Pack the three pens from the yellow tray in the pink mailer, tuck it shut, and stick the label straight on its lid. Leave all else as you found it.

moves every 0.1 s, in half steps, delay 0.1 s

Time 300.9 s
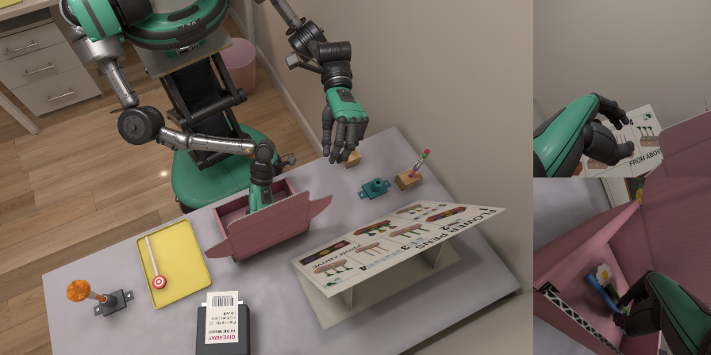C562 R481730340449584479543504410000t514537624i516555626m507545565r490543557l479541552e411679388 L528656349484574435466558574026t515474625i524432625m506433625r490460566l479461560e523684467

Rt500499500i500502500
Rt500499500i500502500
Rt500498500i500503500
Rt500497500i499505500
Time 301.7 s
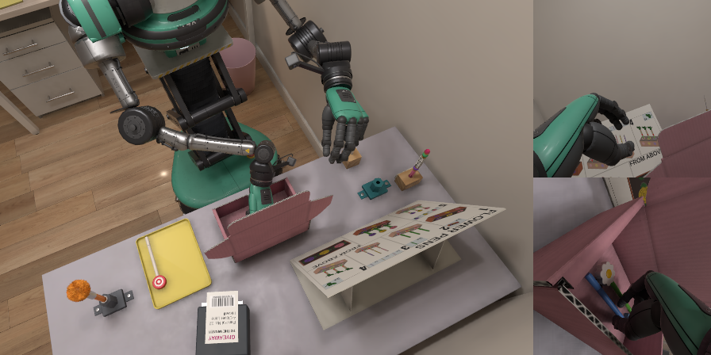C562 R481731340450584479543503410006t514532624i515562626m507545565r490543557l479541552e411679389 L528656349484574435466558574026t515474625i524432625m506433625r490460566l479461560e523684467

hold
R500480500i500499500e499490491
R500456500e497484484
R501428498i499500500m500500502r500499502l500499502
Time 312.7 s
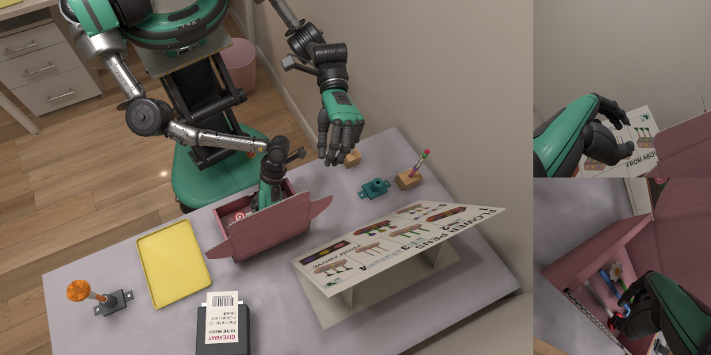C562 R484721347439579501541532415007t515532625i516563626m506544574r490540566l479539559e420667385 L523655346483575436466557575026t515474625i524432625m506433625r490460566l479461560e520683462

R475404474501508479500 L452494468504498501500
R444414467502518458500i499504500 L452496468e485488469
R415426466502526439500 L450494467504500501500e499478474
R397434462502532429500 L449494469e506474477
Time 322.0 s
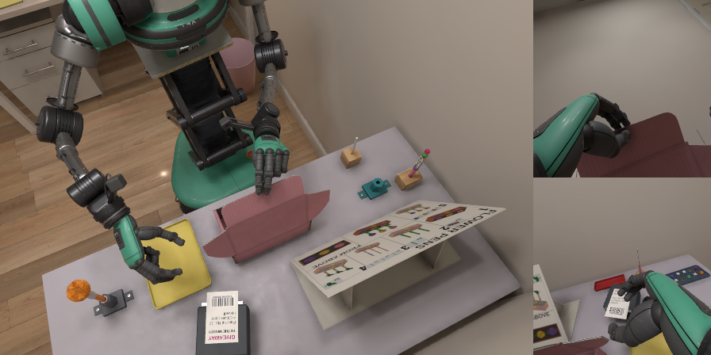C562 R447677303577564500500500400041t515522624i523578625m506576625r490540566l479539559e357678387 L490672338497532405485594532000t517455621i524438626m506443624r490457556l478458551e486702471

Rt500502500i500488500m500495500 L493554519t498493497i497515494e412512520
Rt500502500i500495500m500495500 L495554515499498497500t497496498m499509496e455508520
Rt500499500i501500500m500499500 L498548512e476506519
Rt500505499i500499499m500497499r500500499 L499538508t499494498i499510497e490504516
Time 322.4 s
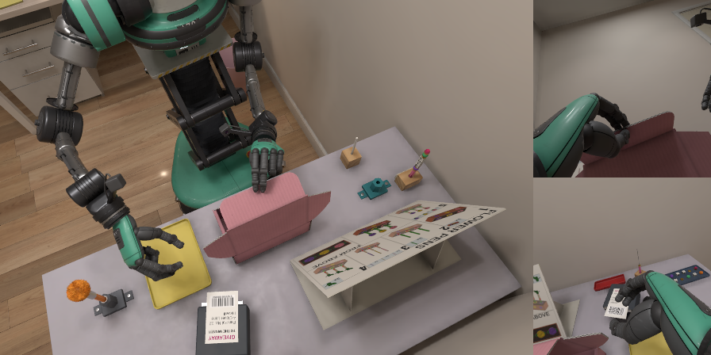C562 R446677303577564500500500400029t515525624i523569625m506569625r490540566l479539559e357678387 L488680341499527404487595527000t516456621i523443624m506443624r490457556l478458551e475703474

Rt500501500i500497500m500498500r500500501 L502510501511500506500t500491497i499507498e533502509
Rt500503500i500498500r500500501 L503482491524502511500e589498500
Rt501507498i500496499m500496499r500500498l500500498 L507460481535502516500e651478481
Rt500501500i500499500m500499500r500500499l500500501 L509460475540502518500t500491497i500505498m500507497e672452463
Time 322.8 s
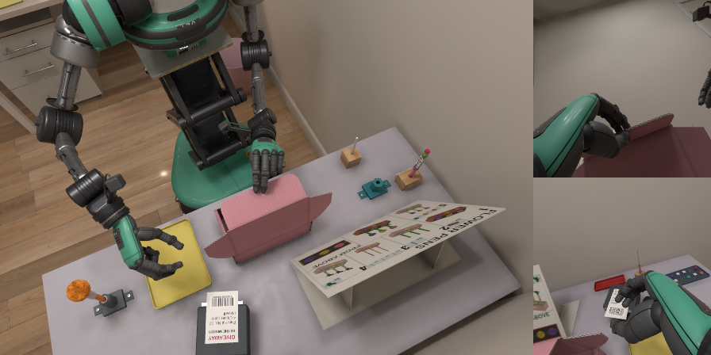C562 R447677303577564500500500400022t515529624i524566625m506566625r490540566l479539559e357678387 L488679340496540409482590541000t515457622i522444624m506444624r490457556l478458551e490703475

Rm500501500r500500501l500500501 L516458474539498520500t500497499i500502499m500502499e648432448
Rt499496501r500500501 L513464475538500518500t500501500i500500499m500499500
L507476486524500511500t500502500i499499500m500498500
Rt500499500 L501488496509500503500t500502500i500499500m500497500
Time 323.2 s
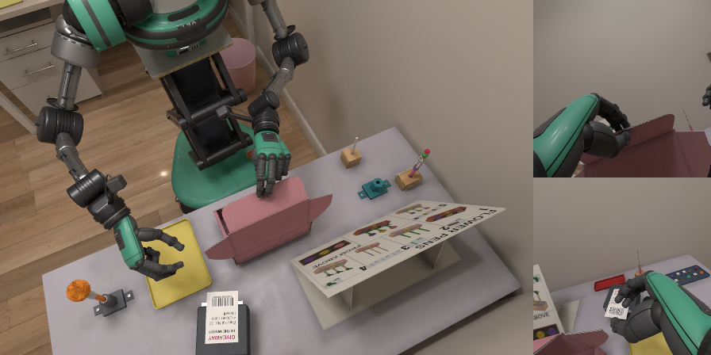C562 R447677302577564500500500400024t515527624i524566625m506567625r490540566l479539560e357678387 L491672336491560420472575560001t515459623i523442624m506443624r490457556l478458551e512691465

Lt500503500i500498500m500497500
Lt500507500i500494500m500494500r500501501l500501501
L500500500t500510502i500493501m500494501r500501502l500500503
Lt500509502i501494501r500502506l501502505
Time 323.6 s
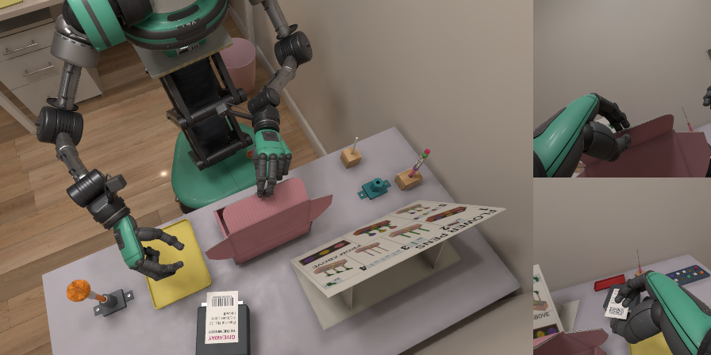C562 R447677302577564500500500400024t515527624i524566625m506567625r490540566l479539560e357678387 L491672336491560421471575560014t515466623i523437625m506437624r490458557l478459552e512690465

Lt500506502i501496501m500497501r500501504l500501503
Lt500504500i501498500r500501507l501502505
Lt500502500i501500500r500501505
Rt500498500i500502500m500502500 Li500501500r500501503
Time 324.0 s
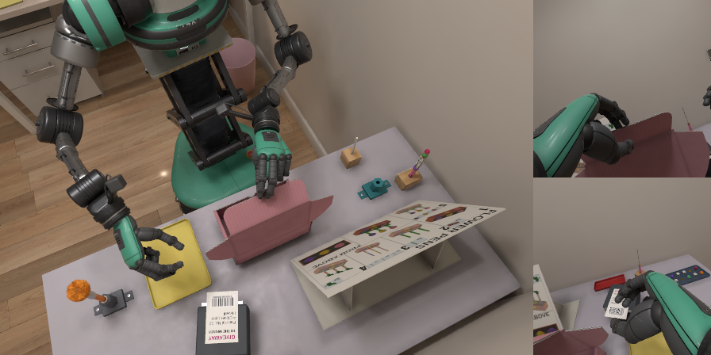C562 R447677302577564500500500400024t515527624i524566625m506567625r490540566l479539560e357678387 L491672336491560421471575560023t515472624i524433625m506434625r490459564l478461557e512691465

R504502501 L495490507r500500501l500500501
R508506503 L492478516t500502500i500499500m500498500r500500501l500500501
R511510504 L493464527i500498500
R511512506 L498456535502500501500t500502500
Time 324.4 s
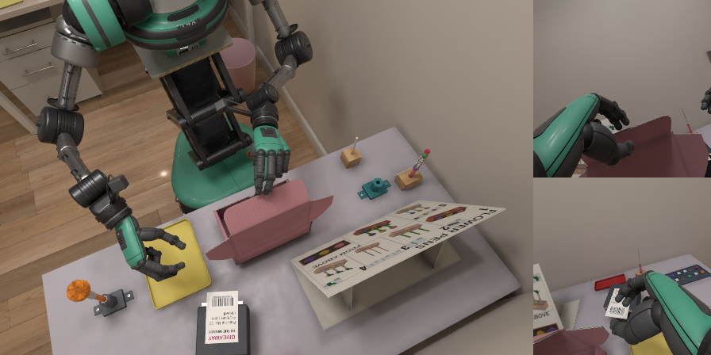C562 R448679303577564500500500400028t515525624i524568625m506569625r490540566l479539560e357679387 L490668339491560421471575560026t515474624i524433625m506432625r490460566l478461560e513690466

R511510506 L531458545510492514500
R511510506 L571470552521482531500e536486519
R511510504 L602488555529476544500e538486524
R511510504 L614502551529478550500e535486527
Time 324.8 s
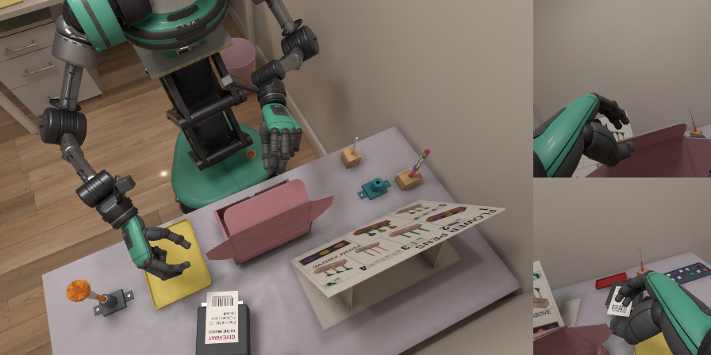C562 R450681304577564500500500400028t515525624i524568625m506569625r490540566l479539560e358680388 L501663349487568427452560564028t515475624i524432625m506432625r490460566l479461560e519688470

R511510504 L618524533526480554500e527488525
R511510506501502498500 L617544512523484555500
R511512506 L613562491521488554500
R509510503 L607570474516492550500
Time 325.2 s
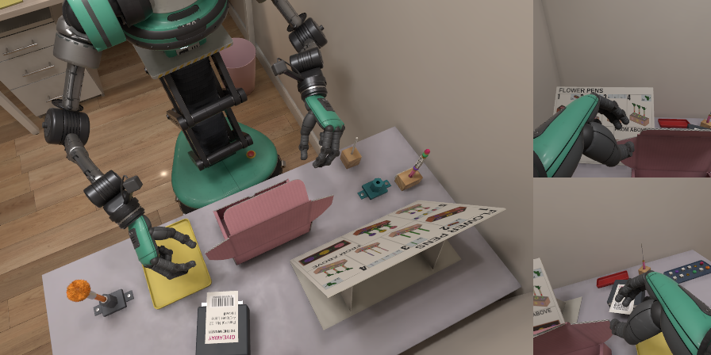C562 R452683305577563500499500400028t515525624i524568625m506569625r490540566l479539560e360681389 L524671353468570437428525565028t515475624i524432625m506432625r490460566l479461560e524686474

R511510504 L587574465512494544500
R511510504 L562570462506496538500
R511510506 L525554471502496524500
R509510505 L495536479501498509500
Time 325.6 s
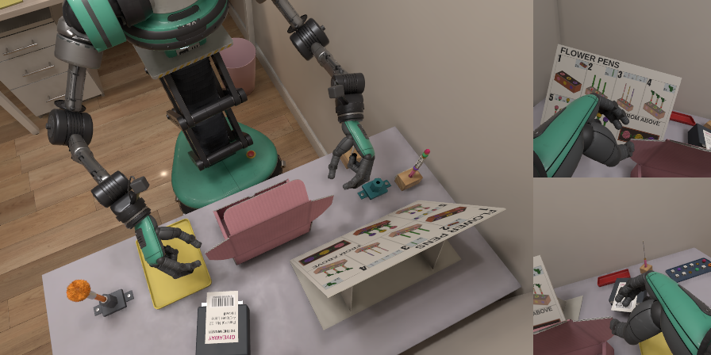C562 R455685306577564500499500400028t515525624i524568625m506569625r490540566l479539560e361683389 L537684347451563439422501563028t515475624i524432625m506432625r490460566l479461560e523684469

R505506504 L482518490
hold
hold
L500500500
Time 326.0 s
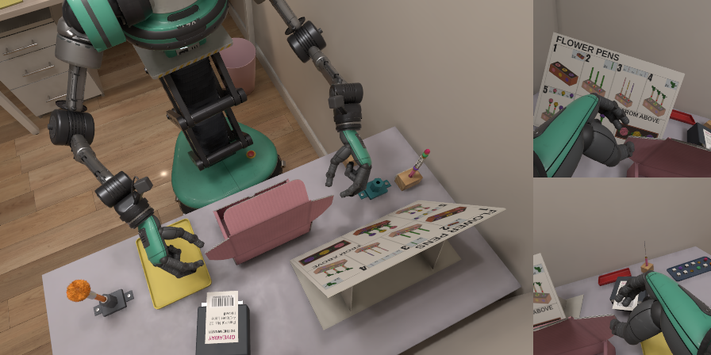C562 R455686306577563500499500400028t515525624i524568625m506569625r490540566l479539560e361683390 L535687345451563439422500563028t515475624i524432625m506432625r490460566l479461560e522685469

R502500501
R511506506 L492506497
R521514512500498500500t500501500i500499500m500499500 L485512495500498500500t500499500i500501500m500501500
R529520514t501504500l500500499 L479518493
R528522512t500501500l501500500 L476520489t500498500i500502500m500502500
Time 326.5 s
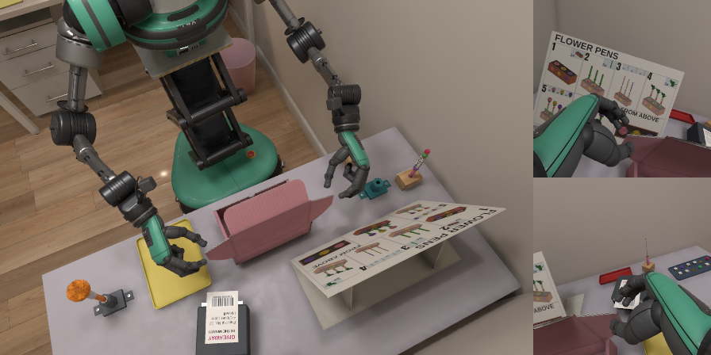C562 R458687307577563500500500400028t515525624i524568625m506568625r490540566l479539560e362684390 L534688345452563439422500563027t515474624i524432625m506432625r490460566l479461560e521686468

R520518509t500504500i500495500m500494500 L479518488t500495500i500505500m500505500
R514514507t500504500m500496500 L486514493t500495500i500505500
R509508505i500495500m500495500 L492508497t500495500i500505500m500505500
Rt500503500i500495500m500495500 L496504499t500496500i500505500m500505500
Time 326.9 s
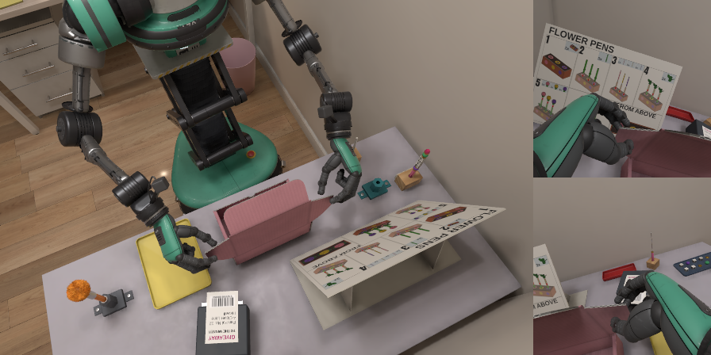C562 R462692309577563500500500400018t515530624i524563625m506564625r490540566l479539560e366686391 L530692343452563439422500562018t515469624i524437625m506437626r490460566l479461560e518688468

Rt500503500 Lt500498500i500502500m500502500
Rt500503500i500496500m500495500 Lt500494498i499503499m500503498r500500499l500500499
Rt500504500i500495500m500495500 Lt501485495i499507497m500507496r500500497l501500498
Rt500504500i500495500m500495500 Lt503476491i498512496m500512495l501500497
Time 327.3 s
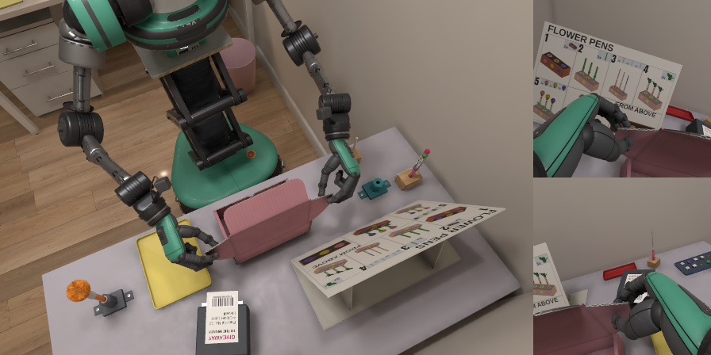C562 R463692309577563500500500400010t515534624i524559625m506559625r490540566l479539560e366686391 L529693342452563439422500562010t515466624i524441625m506440625r490460566l478461560e518688467

Rt500504500i500494500m500495500 Lt503475488i498513495m499513494r500500497
Rt500502500i500495500m500500499 Lt503479490i498509496m499513494r500500497l501500497
Rt501509497i499496498m500495497r500500499l500500499 Lt503479490i498510496m499514494r500500497
Rt502520491i497492495m499490494r500500497l500500497 Lr500500497l501499498
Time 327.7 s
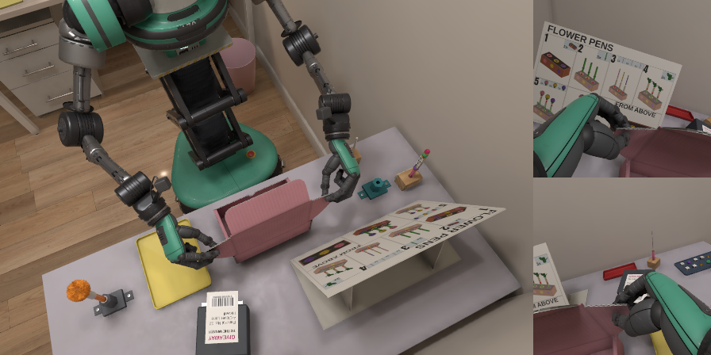C562 R463692309577563500500500400003t515536625i524552626m506556626r490540566l479539560e366686391 L529693342452563439422500562000t515458622i523447623m505443624r490460562l479461556e518688467

Rt503529486i497489493m499485492 Lt504478490m500514493r500500497l500500498
Rt503526487r500500497l501500497 Lt504477489i499511496m500514493l500500498
Ri497488494m498485492r500500497
Rt503525488i496488495l501500498 Lm498514493r500499498l500499499
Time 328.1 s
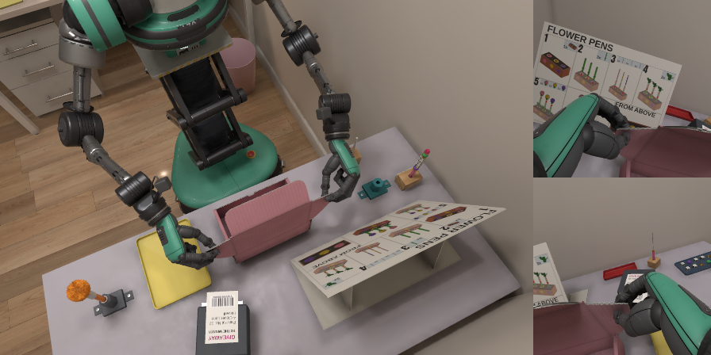C562 R463692309577563501501500400000t515540623i524551624m509555625r490540563l479539557e366686391 L529693342452563439422501562000t515458622i523447624m507444624r490460559l479461553e518688467

Rr500500497l500500498
Rt505525488l500500498
Lt503476489r499499499l500499499
R498500499500502500500i498488494r500501498l500501498 L501500503501498498500
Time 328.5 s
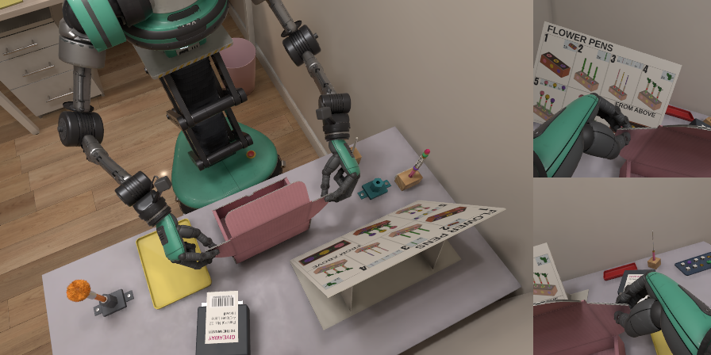C562 R463692310577563500501500400000t514540623i522551624m503554625r490540560l479539554e366686391 L529692342452563439422501562000t516459622i524448624m505444624r491459557l479460552e518688467

R495502509499516502500 L495500507503486499500
R493502519501534503500 L489502513502468501500i497511495r500498499l500499499
R494504530501548503500t505525488r499501499l500501499 L482502521501454503500e452534509
R498506535501556503500 L475504523500446500500e456530506
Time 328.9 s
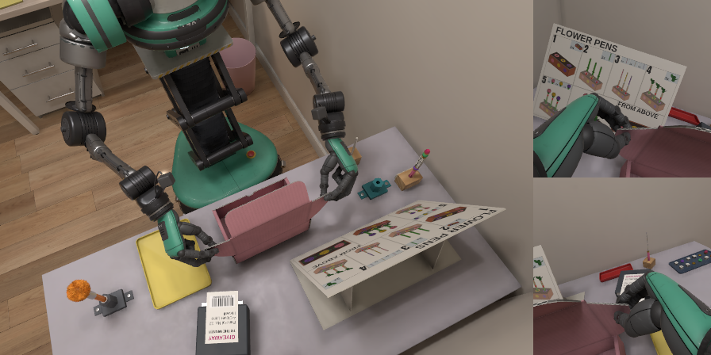C562 R462692311576564489486500401000t514540623i522550624m502554625r490541558l479540552e368691396 L528692344461564433414501551000t515459623i524448624m505444625r490458556l478458551e513692468

R503506539500556500500 L467504520500446500500e468518499
R509506541500550500500t505526488m502485492r500501499l500501499 L462504518499450502500e482506491
R518506540502540501500 L456504512501460503500e489498483
R526504541502530501500 L452502504502470501500e491494478
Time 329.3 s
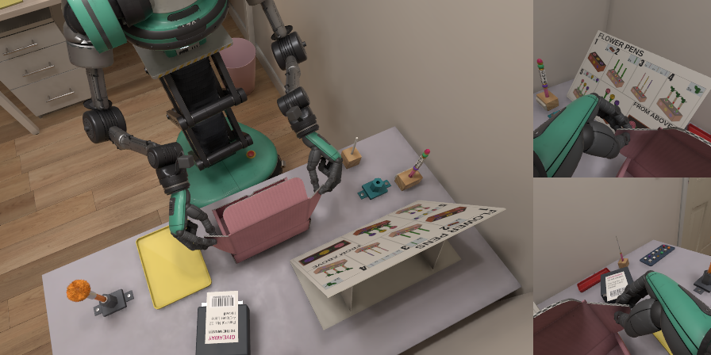C562 R462692318568563462452499412000t515540623i522551624m507554625r490542557l478542551e379698404 L523692348487563423401501517000t515458623i524448624m505444625r490457556l478458551e508694468

R532502537502520501500t503525488i498487494m496487493r500501499 L450502497502480501500e496490475
R533502533500510500500 L454502492i496513494e504486478
R533504527500504500500t501525488i498485493m498490494 L459502490499498502500e506488483
R534504525 L462504489i496515493m500508496e505490487
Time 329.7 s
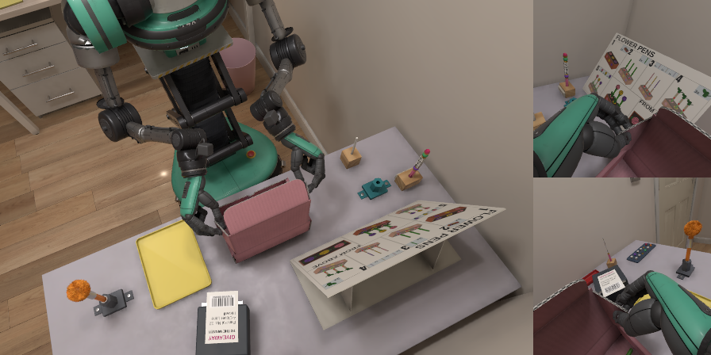C562 R466692324562563453440500420000t517539623i522553625m504550623r490543556l478542551e386699407 L515693348498563423400501504000t517459623i524445625m505448623r490457556l478458551e509692464

R531506521501498498500t499526487i497486494m501492496 L467506492497502501500e503494491
R528506523498494495500 L468508495497504501500e505496498
L472510496t498475487m501507496e504498499
R519506513t495525488 L475508493
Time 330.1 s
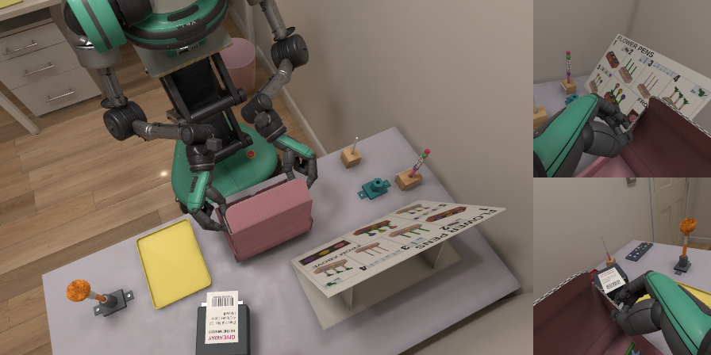C562 R469692326561562451438499421000t520540623i525557626m505552624r490543556l478542551e387700408 L513693348501561421400502500000t519460624i523442626m505448623r490457556l478458551e509691463

Lt496476488
Rt494524488i495481492
Rt494522490i496482493m500491495 L482504491499510504500t494478489i497519492m500507497
R511512517499492496500t493518492i497484494m500493496 L472514496496514505500t493482492i497517493m500505498
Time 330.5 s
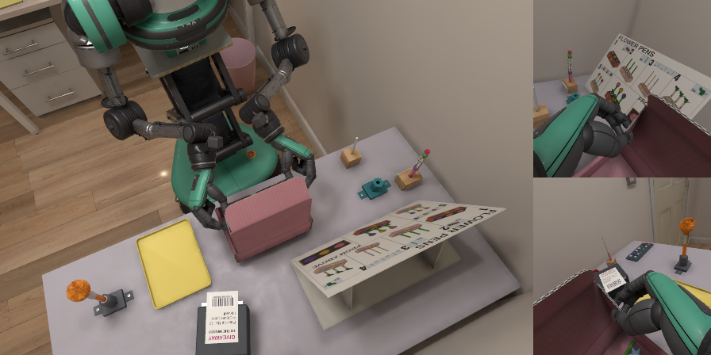C562 R469692327561561451438499421000t519540623i523558626m505553624r490543556l478542551e387700409 L512693348501562421400502500000t520459623i524441626m506447623r490457556l478458551e510691463

R506522525497492490500t492515494i498485495m500494497 L458526504491518507500t492485493i497515494m500503499
R503530535494492487500t491513495i498486495 L454534511487518506500t497485494i497513496m499506498
R502534537494492487500t493512495m500495498 L460536518483514505500t497486494i498514495m499507497
R501538532494492487500t495512495i497484494m501496498 L468538518484510503500t497488495i498515496m499507497
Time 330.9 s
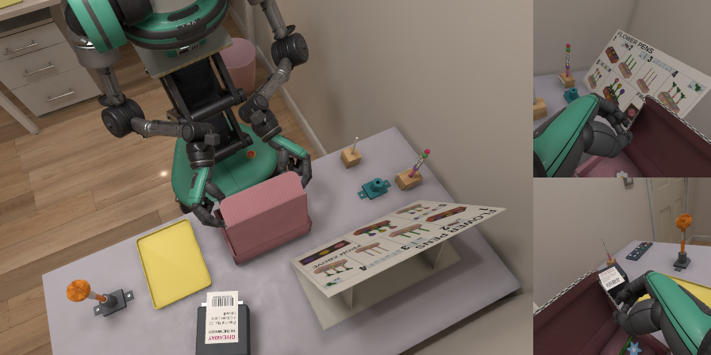C562 R467695331565556448438499422003t515539624i525561627m505553625r490543556l478542551e382703415 L508697351497556417400500504004t520459623i524437627m506444625r490457556l478458551e509695470

R501540528494492487500t496511496i496484495 L473540516486510504500i498515495
R500540525493502489500t497511496m500497499 L480538514489512502500t497489495m500507497
R498540523494514492500 L485538514489512502500e512506538
R499536521494524494500t500511496e513504517 L489536513490512503500t498489496i498514496
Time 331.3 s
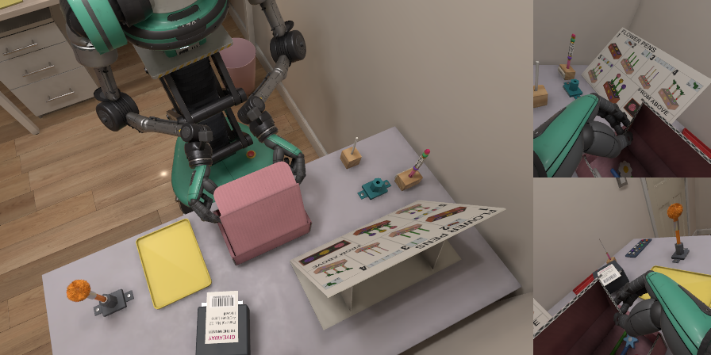C562 R466701335568548444437499422005t512538624i525560627m507554625r490543556l478542551e377704421 L505702355495548412400500506005t519460623i524436627m506444625r490457556l478458551e508697477

R498536518494532494500e515498493 L493534513490512503500
R495530513494532494500t502511496e517496481 L499528510490512503500t500488496i499512497
R493528508493530495500i497484494e522498491 L500528511491514501500t501487495m499506497
R495526507495522496500t503510497i497484493m500498499 L503526510493512502500t502487495i498510497
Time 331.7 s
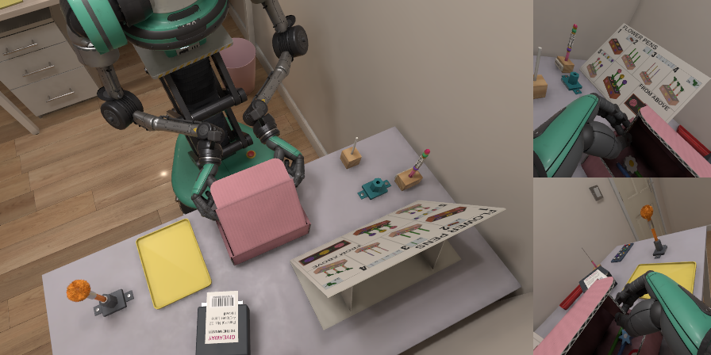C562 R463707338555540427420500440001t511539623i524557627m506553625r490543556l478542551e382705421 L505709358490540409401500511004t516461624i525439626m507444625r490457556l478458551e511698485

R497524508495514496500 L499524508495508502500t503487495i498509497
R498516506 L497518503
Rt505510497i496488495 L496510501
hold
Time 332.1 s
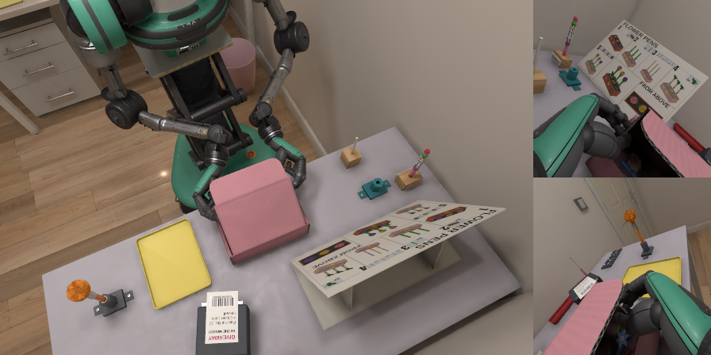C562 R462711338549536421415500448000t511539623i525554625m506553625r490543556l478542551e383705423 L506712359486536408401500515003t516461623i525441626m506444625r490457556l478458551e511698488

hold
L496502501t502492498i499505499m500504499
Lt500499500i500501500m500501500
L495502502500502500500t500501500i500499500m500499500
Rt505510497i497488495 L494502504t500501500i500499500m500498500
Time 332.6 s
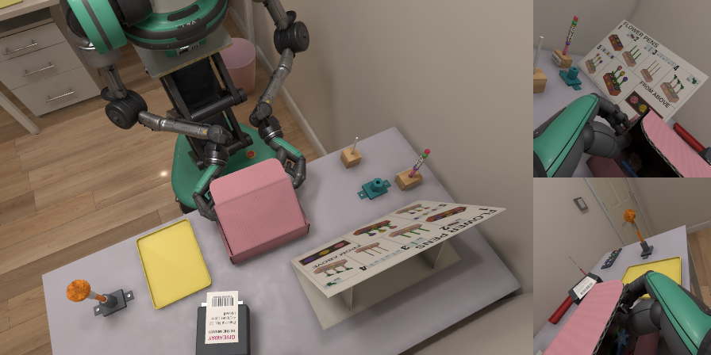C562 R462711338549536421415500448000t512539623i524555625m506553625r490543556l478542551e383705423 L506712360486536408401500515005t517461624i525440626m506443625r490457556l478458551e511698488

L494502511t500502499i499499499m500498499
L495500520t500499499i499503499m500501499
L498496535t500499500i499503499m500501500
L504488548501502498500t500499500
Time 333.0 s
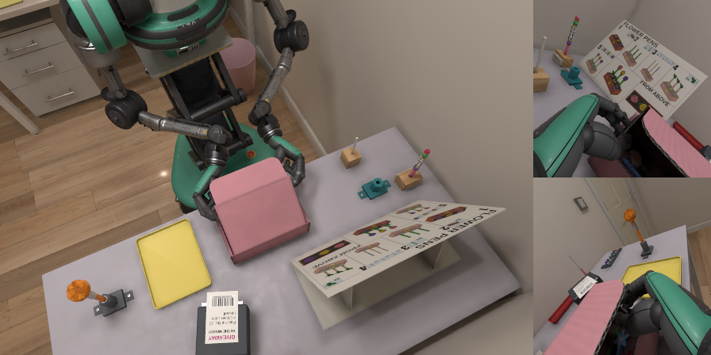C562 R462711338549537421415500447000t513539624i523554625m506553625r490543556l478542551e383705423 L505713362486536408401500516008t517462623i525437626m506441624r490457556l478458551e511698490

L525466549502506494500i500503499e545476548
L544440543504512489500e569456544
Rt505510496m500497498 L539410529510520478500t500499500i500499500e581442529
L517392512513528470500t499502500i499500500m500499500r500501502l500501501e580434509
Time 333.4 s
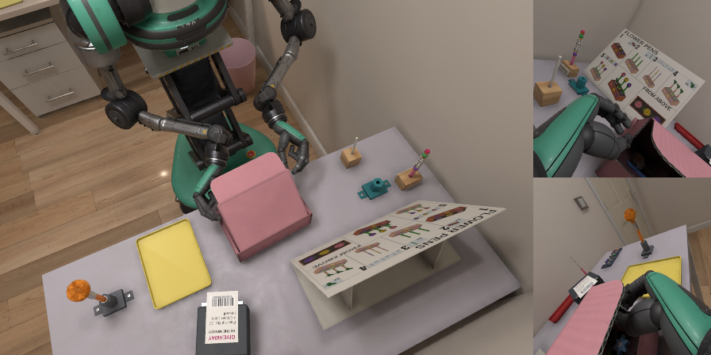C562 R462711339549537421415500447000t514539624i523552625m506554625r490543556l478542551e383705423 L510704372483540410402505521005t517462623i525440625m506442625r490457556l478458551e523691501

L492398499515534465500t499503501r500502506l501502505e569434490
L475420493515536463500t499503501r500501505l500502504e557440482
L460450488517540459500t499502501i500501500r500503504l501501506e545450474
L448474484518542455500m500499500r500502504e535458468
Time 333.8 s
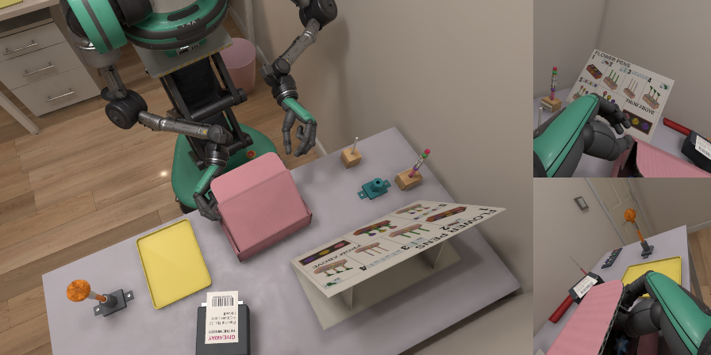C562 R462711338549537421415500447000t514539623i523552625m506553624r490543556l478542551e383705423 L509687373475552418412522542009t516465624i524440625m506442625r490459561l478460555e533681499

L441488481519544454500l501500504e527462461
L437492480519544454500l500500502e521462452
L435496481519546454500r500499501e517464447
L433500480517544457500r500499501e511468440
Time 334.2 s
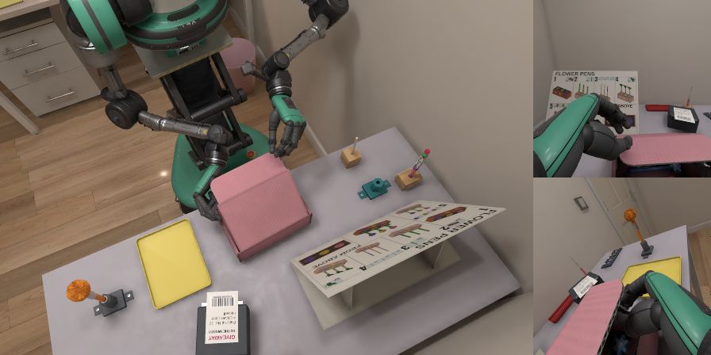C562 R462711338549537421415500447000t514539623i523552625m506553624r490543556l478542551e383705423 L496684369472573437443541572010t515465625i524441625m506441625r490461565l479461559e540671487

L429508479511530468500r500499501e496488439
L429516479506516483500
L436518484503508492500r500500501
L453516488501502498500
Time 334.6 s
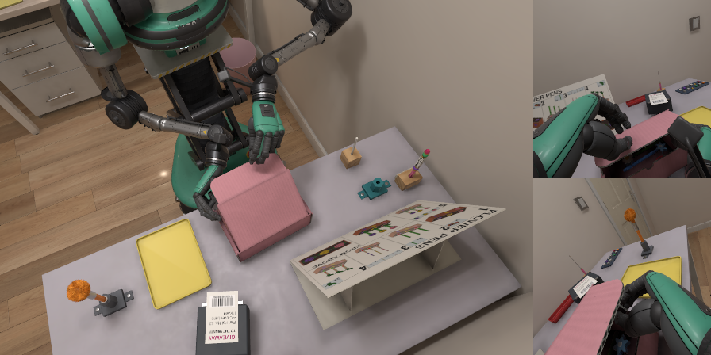C562 R462711338549537421415500447000t515539623i523552625m506553624r490543556l478542551e383705423 L483686366476582448466543583010t515465625i524441625m506441625r490460566l478461559e539670478

L475510493
L491504497
hold
hold
